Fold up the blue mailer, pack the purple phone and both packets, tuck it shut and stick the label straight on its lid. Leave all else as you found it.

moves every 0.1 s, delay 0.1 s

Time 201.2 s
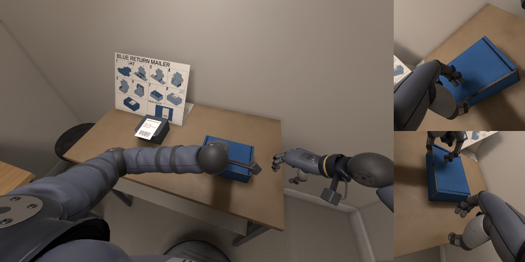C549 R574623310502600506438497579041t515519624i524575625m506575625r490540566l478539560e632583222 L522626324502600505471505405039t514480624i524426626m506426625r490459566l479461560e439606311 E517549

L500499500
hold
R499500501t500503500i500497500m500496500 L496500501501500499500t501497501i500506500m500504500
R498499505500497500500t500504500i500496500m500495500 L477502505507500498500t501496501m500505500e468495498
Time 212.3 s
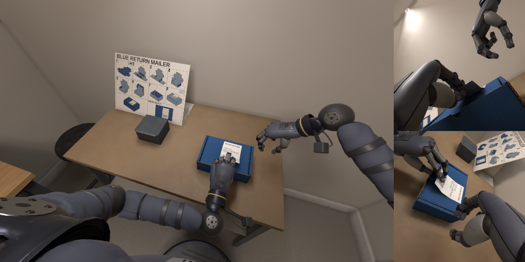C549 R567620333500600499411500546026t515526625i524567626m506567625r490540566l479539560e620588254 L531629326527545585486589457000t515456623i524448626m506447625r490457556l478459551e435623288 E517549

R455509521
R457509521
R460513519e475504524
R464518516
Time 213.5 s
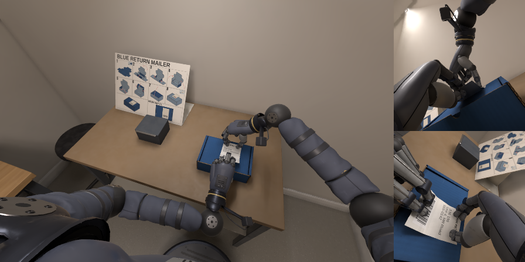C549 R538631347500600500411500546026t515525625i524566625m506566625r490540566l479539560e601594272 L531629327527545585486589457000t515456623i524448626m506447625r490457556l478459551e435623288 E517549

Rm500502501 Lt500501500i500499500m500499500
Lt500502500i500498500m499498500
Rt501503500i500502501 Lt500503500i500497500m499497500
Rt501504499i499500500m500500501 Lt500504500i500496500m500496500
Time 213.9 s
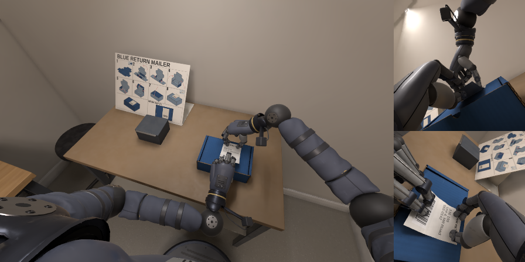C549 R538631347500600500411500546027t515525624i524566625m506566624r490540566l479539560e601595272 L531629327527545585486589457000t515458623i524446626m506445625r490457556l478459551e435623288 E517549

Rt501508499i500497500m500498500r500500498l500500498 Lt500508500i499493500m501495500r500501502l500501504
Rt501513497i499495499m500495499r500500497l501500497 Lt500508500i500495499r500502506l500501503
Rt501510498 Lt500508500r500501505l501502505
Rt500504500i500498500m500499500r500500497l501501497 Lt500505501l501500503
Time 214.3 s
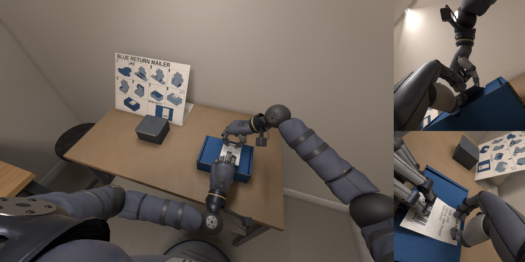C549 R537631347499600500411499546018t516532623i523564625m506564624r490540564l479539558e601595272 L531629326527545585486589457011t515466624i524440625m506440625r490459559l478460553e435623288 E517549

Rt499491503i501504501m500506502r500500502l500500502 Lr500500502l500500503
Ri501505501m500507502r500500502l500500502 Li500500501r500500502l500500503
Rt499491501i501505501m500507502l500499502 Lt500501500l500500502
Rt499490501i501505501m500506502r500500502l500500502 Lt500500501r500500502
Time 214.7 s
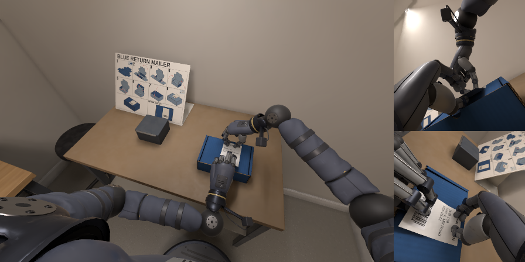C549 R537631347499600500411499546016t516534623i523565625m506564624r490540564l479539558e601595272 L531629327527545585486589457016t515470624i524439625m506440625r490459563l478460557e435623288 E517549

Rt499489501m500507502 Lt500499500r500500502l501500501
Rt499491501i501505501 L500500499
Rt499492501 L496499489t500499500r500501501
Rt499493502i501505502m501506503 L492498477t500499500r500501501l500501501
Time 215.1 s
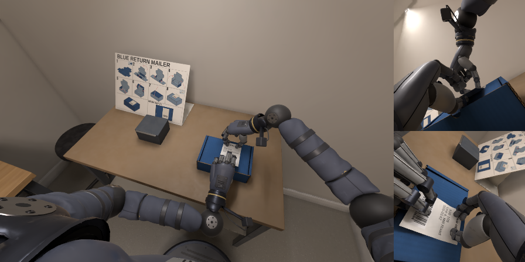C549 R537631347499600500411499546024t515527623i524566625m506567624r490540566l479539560e601595272 L531629326527545585486589457015t515469625i524439626m506440625r490459565l479460559e435623288 E517549

L485496471t500498500
Ri500503501 L477495470
Rt498501500m500502501 L467493477t500498499e471495493
R502507499t498502500i499500500m500501501 L459492490e463489500
